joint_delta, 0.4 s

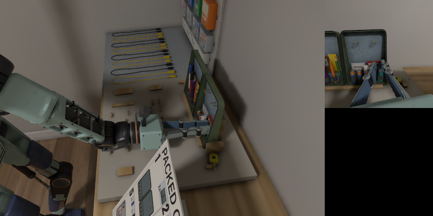R joints 45 71 32 110 -28 -69 142, 704 -121 105, 100 -2 -6, 0 -97 23, 17. Torso joints 409. Base. Camera 538 -569 618, 8 73 -68, 99 -15 -4

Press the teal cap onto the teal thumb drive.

R522469534512544589562494 B500500500
